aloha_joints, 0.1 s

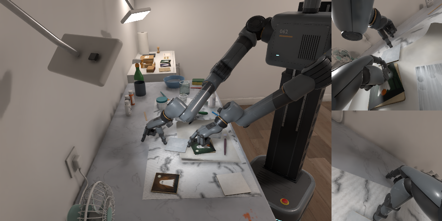R joints 40 21 -27 43 -4 -68 87, 700 -383 15, 3 -5 -100, 47 -88 6, 68, tips 17 -11 123, 29 104 124, 6 44 75, -13 40 66. L joints 76 5 -118 64 17 -35 111, 569 -190 0, 15 -9 -99, -86 47 -17, 0, tips 35 -78 94, 29 -108 121, 6 -40 65, -13 -38 59. Torso joints 668. Camera 1271 337 661, -60 -65 -47, -71 70 -6
[1.329, 0.084, -2.062, 1.121, 0.290, -0.607, 1.936, 0.00, 0.035, -0.078, 0.094, 0.029, -0.108, 0.121, 0.006, -0.040, 0.065, -0.013, -0.038, 0.059, 0.699, 0.375, -0.464, 0.747, -0.075, -1.179, 1.515, 0.71, 0.017, -0.011, 0.123, 0.029, 0.104, 0.124, 0.006, 0.044, 0.075, -0.013, 0.040, 0.066, 0.668]

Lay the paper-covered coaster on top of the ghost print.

[1.333, 0.076, -2.066, 1.110, 0.313, -0.598, 1.922, 0.00, 0.035, -0.078, 0.094, 0.030, -0.108, 0.121, 0.006, -0.040, 0.065, -0.013, -0.038, 0.059, 0.695, 0.371, -0.468, 0.751, -0.079, -1.182, 1.519, 0.79, 0.016, -0.020, 0.120, 0.029, 0.105, 0.124, 0.006, 0.044, 0.075, -0.013, 0.040, 0.067, 0.668]
